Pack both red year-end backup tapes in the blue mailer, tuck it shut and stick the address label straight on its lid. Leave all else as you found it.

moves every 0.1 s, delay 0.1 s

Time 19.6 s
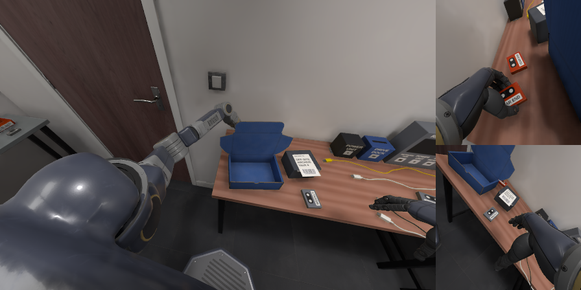C548 R617609274500600500481500598096t515488623i521606624m504606625r487607622l472604602e607609195 L537647388506598482405500468049t516487625i521423626m504424625r487425621l473427609e459598332

hold
L499498499
L499491499e499493505
L498481500
L489470500500499500500
L478465499499498499500
L464474498499496499500
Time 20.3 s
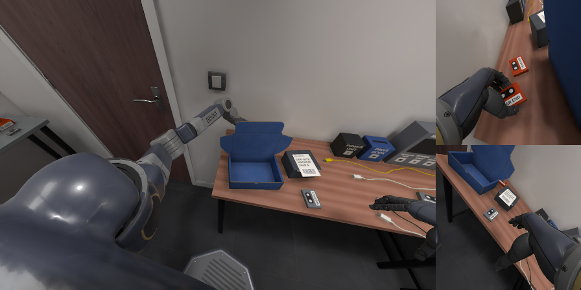C548 R617609274500600500481500598096t515488623i521606624m504606625r487607622l472604602e607609195 L536640388506598482405500468049t516487625i521423626m504424625r487424622l473427609e455595333

L451487498498495499500
L446495498497494498500e463508486
L446497497497494498500e464508483
L447496492498493499500e465509480
L450495485498492499500e466511476
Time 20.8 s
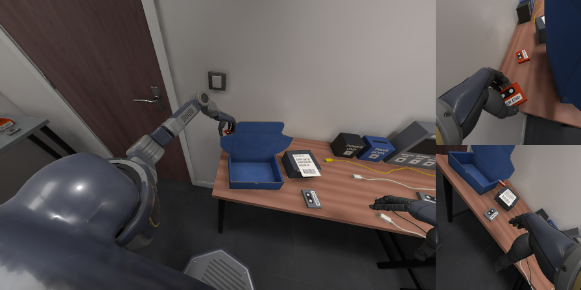C548 R618609274500600500481500598096t515488623i521606624m504606625r487607622l472604602e608609195 L511632387511597479409502458049t516487625i521423626m504424625r487424622l473427609e436598327

L455493475497491500500e468513471
L462491466497490501500e470514467
L471490458497489502500e474515465
L480490452497489503500e479515464
L486489449497489503500e485514465
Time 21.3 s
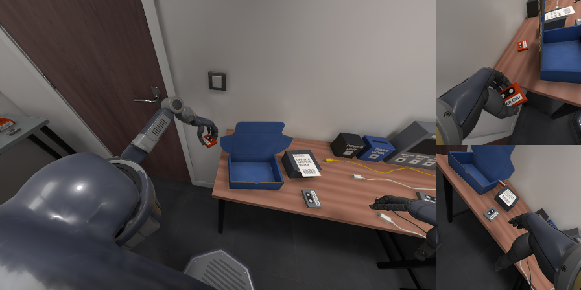C548 R618609274500600500481500598096t515488623i521606624m504606625r487607622l472604602e608609196 L488628372515596478419500442049t515487625i521423626m504424625r487424622l473427609e419606309

L490489448496489503500e489513466
L494489448497488503500e493512468
L498489449497487503500e496512471
L508490454498485503500e501511481
L519492462499483502500e506508494
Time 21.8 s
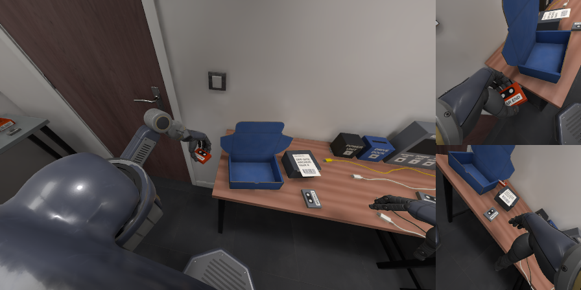C548 R618609274500600500481500598096t515488623i521606624m504606625r487607622l472604602e608609196 L483622344516596477435493425049t515487625i521423626m504424625r487424622l473427609e413614289

L531495474500482502500
L540497485502482502500
L546499494503483502500
L550500500503483501500
L552501503503482500500
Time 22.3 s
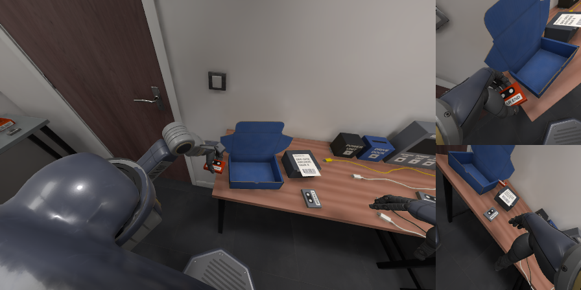C548 R618609274500600500481500598096t515488623i521606624m504606625r487607622l472604602e608609196 L502620332518597485463493407049t515487625i521423626m504424625r487424622l473427609e422616300

L553501503504482500500
L551503503505483501500e560489537
L546506504504485500500e553490525
L528511506502491500500e528497509
L509514507501497500500t499479497i499512498r501503499e504503498
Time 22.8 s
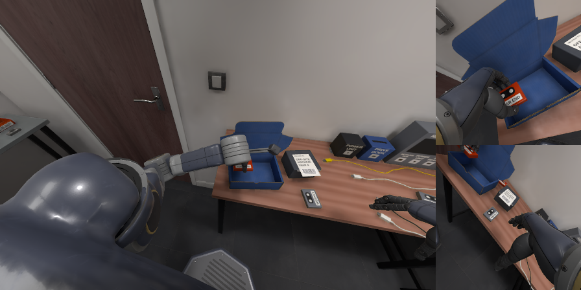C548 R618609274500600500481500598096t515488623i521606624m504606625r487607622l472604602e607609196 L529622335519598498495499400049t515487625i521423626m504424625r487424622l473427609e452611322

L499509505e495503496
L497503501500500499500e497502498
hold
hold
L500507502
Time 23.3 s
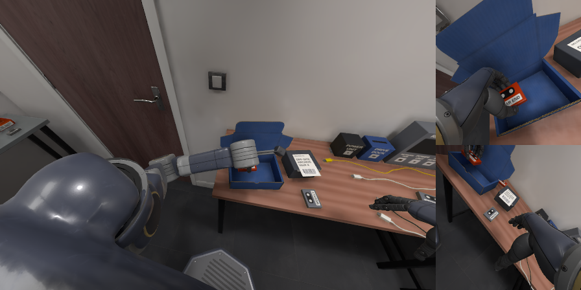C548 R618609274500600500481500598096t515488623i521606624m504606625r487607622l472604602e608609196 L532626337519598499499500400049t515487625i520423626m504424625r488425621l473427609e453612321

L499516504
L498527503
L498535500501500500500e487511485
L499530500
L499521500
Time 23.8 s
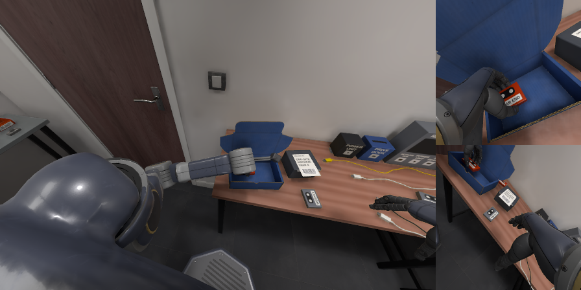C548 R618609274500600500481500598096t515488623i521606624m504606625r487607622l472604602e608609196 L532638339519598500498500400049t515487625i520423626m504424625r488425621l473427609e448616316

L499516499
L499512499t500484498i500509499m501505499r500502500
L499506499t500495500i500503500m500502500r500501500
Lt500501500i500499500m500499500r500499500l500499500
Lt500502500i500498500m500498500r500498500l500497500
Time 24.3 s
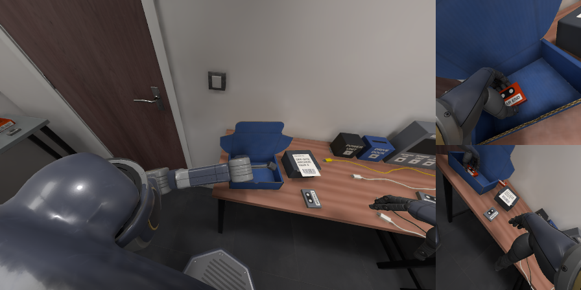C548 R618609274500600500481500598096t515488623i521606624m504606625r487607622l472604602e607609196 L532646339519598500498501400050t515488625i521423626m504423626r488424622l473427609e446619312

Lt500503500i500497500m500496500r500496500l500496500
Lt500504500i500496500m500496500r500495500l500495500
Li500494500m500493500r500492500l501491500
Lt500501500l501492500
hold
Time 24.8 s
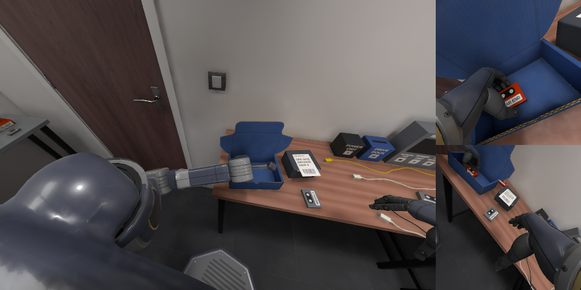C548 R618609274500600500481500598096t515488623i521606624m504606625r487607622l472604602e607609196 L532646339519598500498501400060t515493625i521417626m504418626r488418622l473420610e446619312

Ll500497500
Lt500499500l499497500
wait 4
L498500500
hold
hold
L499499500
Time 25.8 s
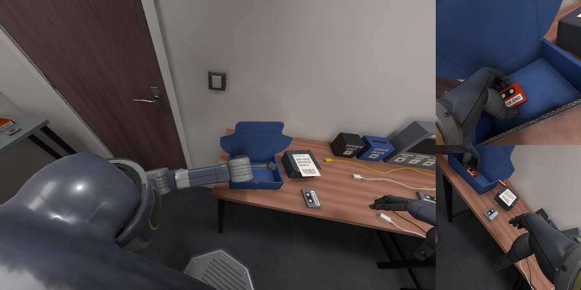C548 R618609274500600500481500598096t515488623i521606624m504606625r487607622l472604602e607609196 L532646339519598500498500400062t515492625i521415626m504414626r488414622l472412609e446619312

hold
L499498500
L499494499
L499486499
L499474500e507491513
L499464499e510487518
L497460494500501500500e511487517
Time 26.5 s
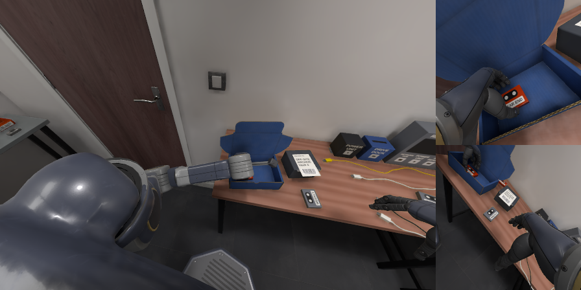C548 R618609274500600500481500598096t515488623i521606624m504606625r487607622l472604602e607609196 L531640339519598500499501400062t515492625i521415626m504414626r488414622l472412609e447617315

L494461488499503500500e508488515
L489469479499507500500e501492508
L485479473500509500500e495498502
L487486478500507500500e495500500
L492492486500505500500e498499500
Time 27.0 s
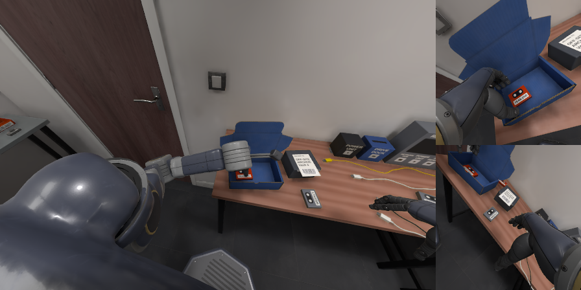C548 R618609274500600500481500598096t515488623i521606624m504606625r487607622l472604602e607609196 L527622331519598498489500401062t515492625i521415626m504414626r488414622l472412609e449612320

L496496493
hold
L499500500499500500500
L499500500
hold
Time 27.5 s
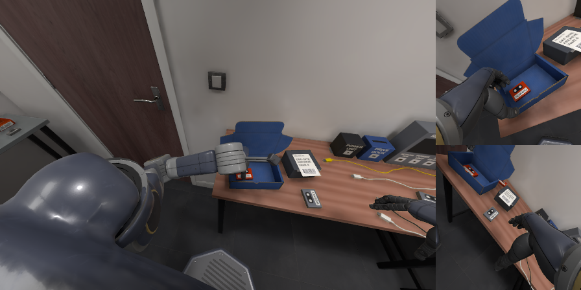C548 R618609274500600500481500598096t515488623i521606624m504606625r487607622l472604602e608609196 L525619327519598497485500401062t515492625i521415626m504414626r488414622l472412609e449612320

hold
B500497506
B500493517
B500488528
B500484539
